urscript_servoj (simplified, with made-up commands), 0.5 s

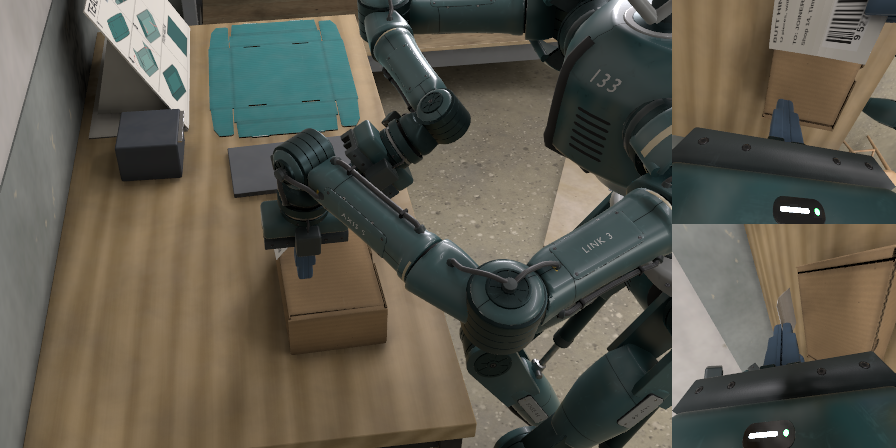R joints 86 17 -92 117 -149 97 4, 490 1 167, 82 1 -57, -57 -5 -82, 0. L joints 79 28 -71 83 83 -96 145, 530 108 125, 2 -14 -99, -100 -3 -2, 0. Torso joints 339. Base. Camera 586 1024 970, -8 -76 -64, -99 12 -2
right: servoj([1.5095, 0.2958, -1.6091, 2.0399, -2.6016, 1.6876, 0.0704])
right: rq_move(255)
left: servoj([1.3872, 0.4825, -1.2340, 1.4433, 1.4406, -1.6733, 2.5249])
left: rq_move(255)
set_torso([0.339])
set_base([0.000, 0.000, 0.0000])

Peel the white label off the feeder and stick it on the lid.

right: servoj([1.5813, 0.1962, -1.6877, 1.9978, -2.5512, 1.6826, 0.1799])
right: rq_move(254)
